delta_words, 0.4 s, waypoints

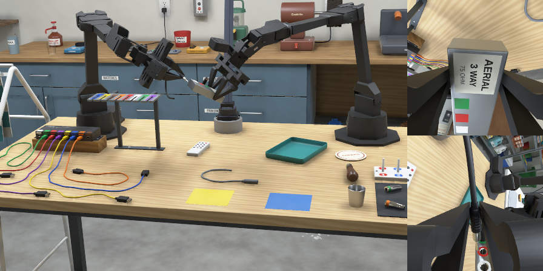R -83 362 1747, 75 51 42, 54 -84 5, 9. L 10 407 1695, -66 75 -9, 39 24 -89, 39. Camera 627, -1 30 95, 100 4 0

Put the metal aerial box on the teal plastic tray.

R right 9 up 6 near 15 tipaway 2 cw 1 tipleft 1 close 5 L right 0 tipaway 0 close 5
